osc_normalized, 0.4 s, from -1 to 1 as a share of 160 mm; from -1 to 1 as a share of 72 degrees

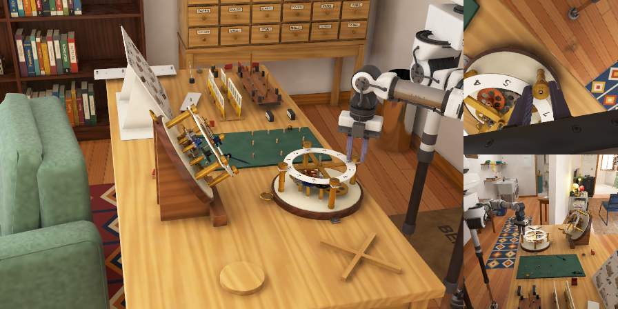R 511 166 110, 0 1 -100, -88 47 0, 26. Base. Camera 1061 1469 848, -14 -87 -48, -99 14 2

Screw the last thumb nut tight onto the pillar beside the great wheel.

[0.000, 0.000, 0.000, 0.000, -0.001, -0.024, 1.00, 0.000, 0.000, 0.000]
